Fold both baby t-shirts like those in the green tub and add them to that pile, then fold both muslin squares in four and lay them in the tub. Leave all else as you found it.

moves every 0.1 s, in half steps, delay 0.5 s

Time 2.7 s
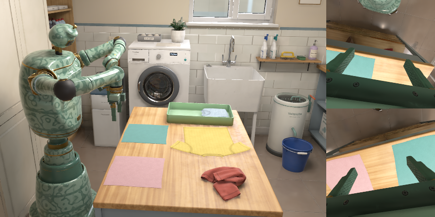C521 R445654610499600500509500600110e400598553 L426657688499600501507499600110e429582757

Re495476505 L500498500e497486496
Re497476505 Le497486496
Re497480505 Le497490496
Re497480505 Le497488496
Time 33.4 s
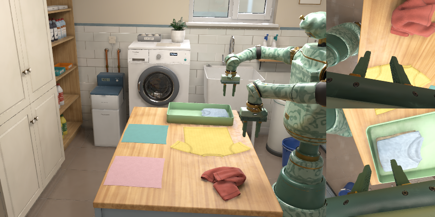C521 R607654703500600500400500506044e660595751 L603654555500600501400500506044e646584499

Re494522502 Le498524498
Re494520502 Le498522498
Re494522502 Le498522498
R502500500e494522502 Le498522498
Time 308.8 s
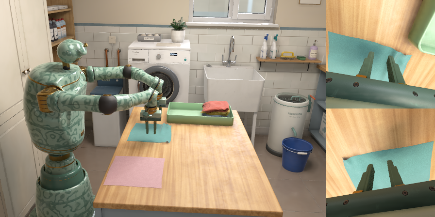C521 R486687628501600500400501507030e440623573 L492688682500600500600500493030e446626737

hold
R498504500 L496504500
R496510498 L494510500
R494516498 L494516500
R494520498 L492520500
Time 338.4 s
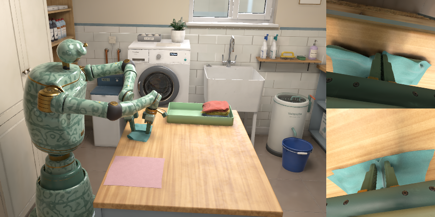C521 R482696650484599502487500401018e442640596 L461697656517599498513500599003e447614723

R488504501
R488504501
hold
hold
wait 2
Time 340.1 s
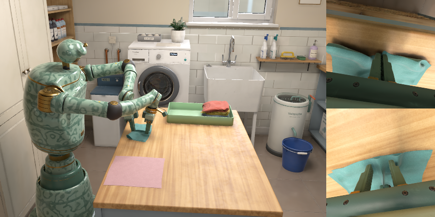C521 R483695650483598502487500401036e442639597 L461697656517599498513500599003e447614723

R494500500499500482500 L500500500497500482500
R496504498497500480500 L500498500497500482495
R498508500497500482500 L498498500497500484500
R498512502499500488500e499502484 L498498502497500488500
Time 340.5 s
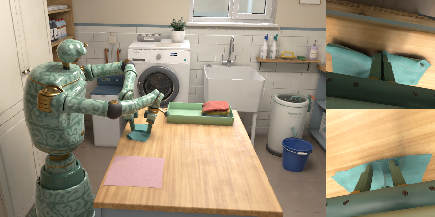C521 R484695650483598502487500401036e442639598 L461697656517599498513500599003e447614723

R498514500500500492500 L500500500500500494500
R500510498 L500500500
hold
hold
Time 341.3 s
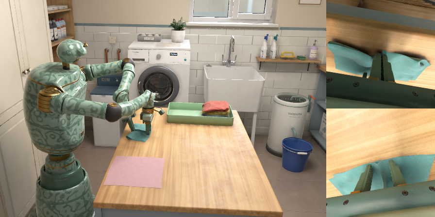C521 R483697650501600500487500401036e442640591 L461697656532595496514500599002e447612723

hold
hold
hold
R500508498500502502495
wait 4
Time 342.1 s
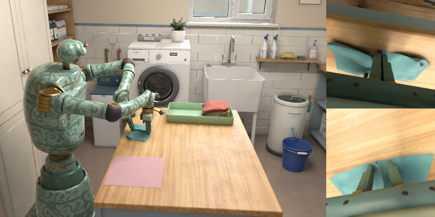C521 R483697650501600500487500401030e442640591 L461697656532595496514500599002e447612723

hold
R500508500500500500493
hold
hold
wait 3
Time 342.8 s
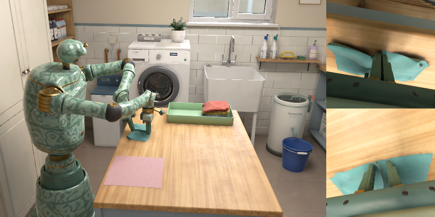C521 R483697650500600500487500401026e442640591 L461697656532595496514500599002e447612723

R498508500500500502493
hold
hold
hold
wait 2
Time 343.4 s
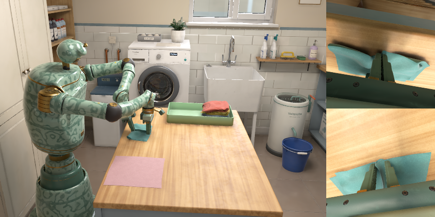C521 R483697650500600500487500401013e442640591 L461697656532595496514500599002e447612723

R498508500500500500493
R498508500500500500493
R498508500500500500494
R500508498
R500508498500500502500
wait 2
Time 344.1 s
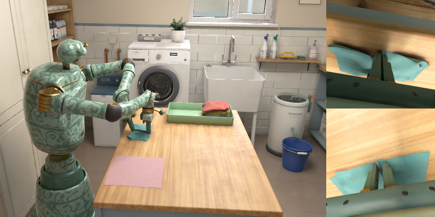C521 R483697650501600500487500401003e442640591 L461697656532595496514500599002e447612723

hold
hold
hold
hold
hold
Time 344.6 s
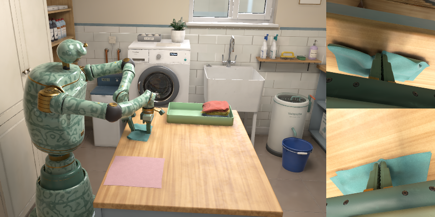C521 R483697650500600500487500401003e442640591 L461697656532595496514500599002e447612723

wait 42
R500502498 L500496500
R500496498500500502500 L500490500
R500488498500500504500 L500484500500500504500
R498478500500500504500 L498480500
R498474502500500504500 L498478500500500504500
R500476500500500506500 L498480500500500504500
R500480500 L498484500500500504500
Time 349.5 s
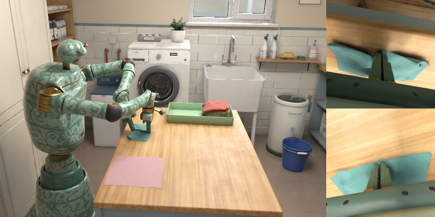C521 R483697650500600500487500401003e442640591 L461696656532595496514500599002e447611723

R500486502500500502500 L498488500
R500492500 L498492500500500502500
hold
hold
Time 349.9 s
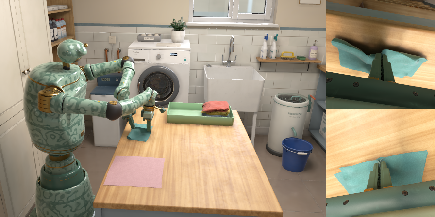C521 R483692650496600500487500401003e443637592 L461691656529596496514500599002e446608724

hold
R498492500 L498494500
R498484500500500502500 L498486500
R500476500 L498476500500500502500
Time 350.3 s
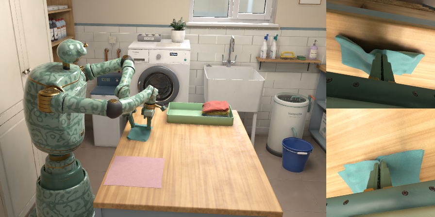C521 R484690650495600500487500401003e443636592 L461690656527596496514500599002e446607725

R500472500500500502500 L498470500502500504500
R498468500500500504500 L498468500
R498468500 L498468500500500504500
R498476500500500502500 L498474500
R500482500500500502500 L500482500
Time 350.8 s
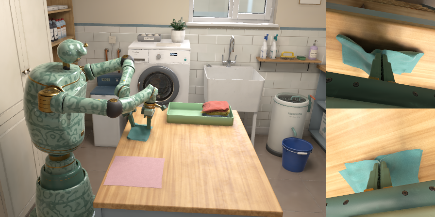C521 R484688650494600501487500401003e443634592 L461688656527596496514500599002e445606725

hold
R500496500
L498498500
hold
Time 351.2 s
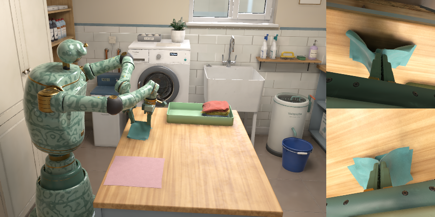C521 R483681650492600501487500401003e443630593 L461681656524597497514500599002e444602726

hold
R498500500502500506500
R498500500503500512500
R500500500503500516500
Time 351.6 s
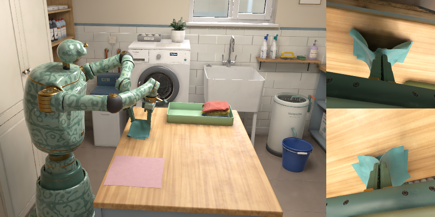C521 R484679650491600501487500401003e443629593 L461679656524597497514500599002e443601726

R500498500503500516500
R500498500501500514500 L498500500
R500498500501500512500
R500500498500500508500
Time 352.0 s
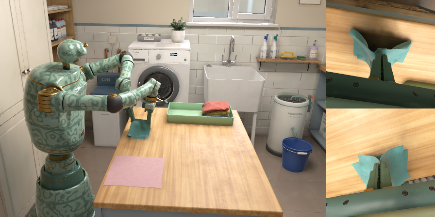C521 R483679650487599502487500401003e443629595 L461679656524597497513500599002e443601726

hold
hold
R498498500
hold
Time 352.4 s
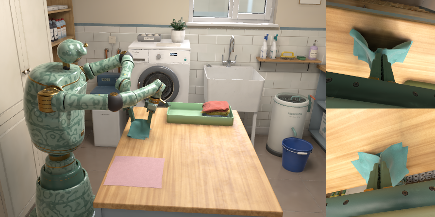C521 R484679650476597503487500401003e443629600 L461679656524597497513500599002e443601726

L498500500
R500504500500500498500 L498504500500500502500
R500510500 L498512500
R498518500500500496500 L500520500500500502500
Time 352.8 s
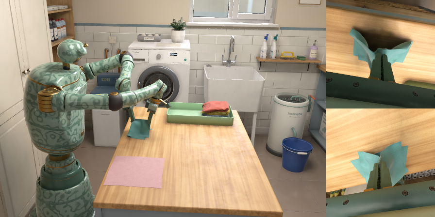C521 R483680650474597503487500401003e443629601 L461679656524597497514500599002e443601726

R498522500500500494500 L500526500500500502500
R500524500500500494500 L498528500500500504500
R498526500500500496500 L498528500
R498526500500500496500 L500528502500500502500
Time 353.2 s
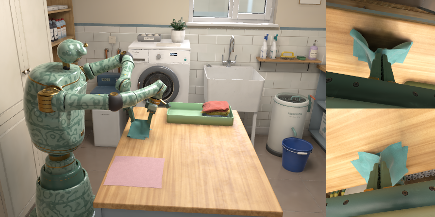C521 R483681650475597503487500401003e443630600 L461681656523597497514500599002e444602726

R498526500500500496500 L500528500500500504500
R500528500500500496500 L500526500500500504500
R500526500500500496500 L498526500500500504500
R498522502500500496500 L498522500
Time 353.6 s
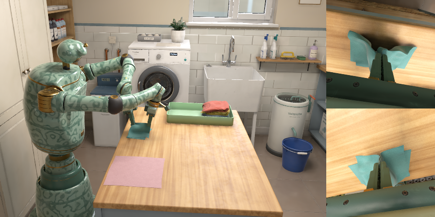C521 R483687650479598503487500401003e443634598 L461688656521598497514500599002e445606725

R498516500 L500516500
R498508500500500498500
L498502500
hold
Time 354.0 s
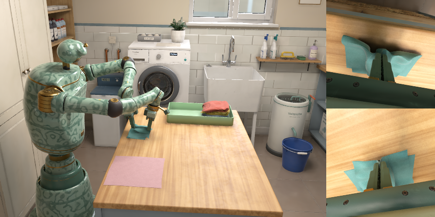C521 R483693650481598503487500401003e443638597 L461693656518598497514500599002e446611724

hold
hold
R500496500500500500527 L500498500500500502528
L500496500
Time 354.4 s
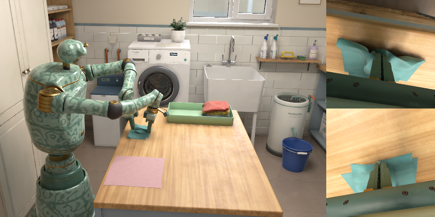C521 R483695650483598503487500401003e443639597 L461695656518598497514500599002e447612724

R498496500 L498496500
R498496500 L498496500
hold
hold
hold
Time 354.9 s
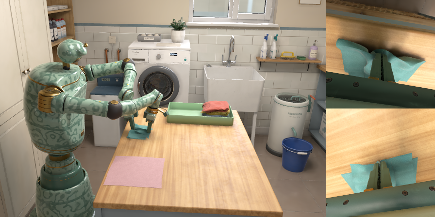C521 R483695650483598503487500401030e443639597 L461695656517599497513500599030e447612724

R500478498 L498478500
R502458496 L496460500
R500452494500506500500 L494452504502506500500
R498456492498514498500 L494454508502512500500
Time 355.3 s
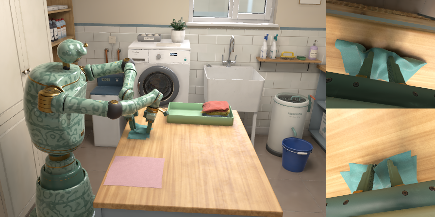C521 R483694650483598503487500401030e443639597 L461695656517599497513500599030e447612724

R495464488498522498500 L496464510500518502500
R489474486498526498500e499472468 L497474514502524504500
R485480485498530498500 L495480516502526504500
R483482481498532498500 L495482518502526502500
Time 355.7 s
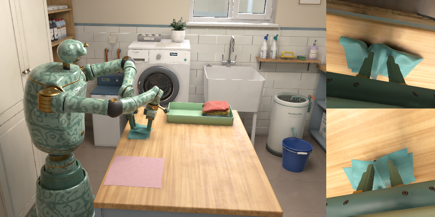C521 R484687649483599503485500401030e443635596 L460688657517599498515500599030e446607725

R481484481500530498500 L495486522502526502500
R479486481500530498500 L497488522502526502500
R477490481498532498500 L497490522502528504500
R477492481498530498500 L497492522502526504500
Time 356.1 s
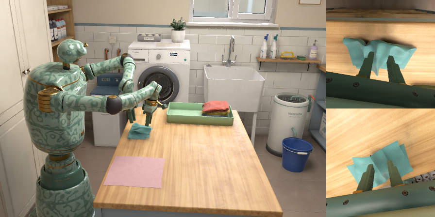C521 R482681647486599504466499406030e443629589 L460681660514599496532500595030e444605731

R479494483498530498500 L497494522502526504500
R479496485498530498500 L499496520502526502500
R479496485498530498500 L501498520502528502500
R477498485496528498500 L501500518504530502500
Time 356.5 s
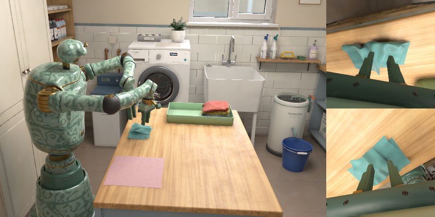C521 R477678642490599507442500419030e442625580 L459679665510599494553499585030e443606737

R477500485496528500500 L501500516504530502500
R479500485496528500500 L501498516504530502500
R477498489496528498500 L501498518504530502500
R477498487496528498500 L501500518504530502500
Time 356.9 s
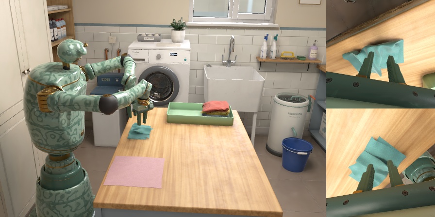C521 R473677639494600507426500432030e440623573 L459678669507600494568500574030e442609742

R475498487496528498500 L499500518504530502500
R475500487496528500500 L501498516504530502500
R475500489496528500500 L501498516504530502500
R473500489496528498500 L501500518504530502500
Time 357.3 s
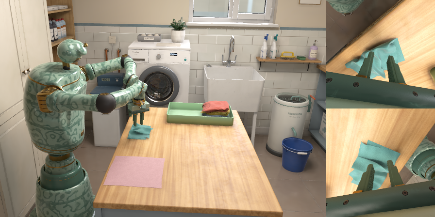C521 R468677636496600505413499450030e438619569 L459678673504600495583499555030e441611745

R473498489496528498500 L501500518504532502500
R473498489496528500500 L501498516504530500500
R478498491498522500500 L501498512504524500500
R484500495498516500500 L498500508502516502500
